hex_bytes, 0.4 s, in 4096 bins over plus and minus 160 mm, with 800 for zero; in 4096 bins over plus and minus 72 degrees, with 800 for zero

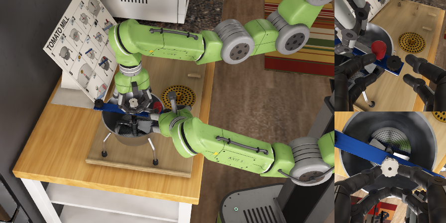R -94 806 713, 0 100 0, 97 0 26, 21, tips 18 -18 146, 18 18 145, -18 6 141, -18 -6 141. L 2 820 691, -21 60 77, 96 0 27, 44, tips 18 30 146, 18 -30 146, -18 -30 146, -18 30 146. Base. Camera 1003, 0 76 65, 100 0 0

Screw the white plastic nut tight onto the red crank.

8097B17F97FE7FB9F8F6C8008C677580070572780071073E8008F073E7FD7FC7FE800800800A6F800800800800800800800800800800800800800800800
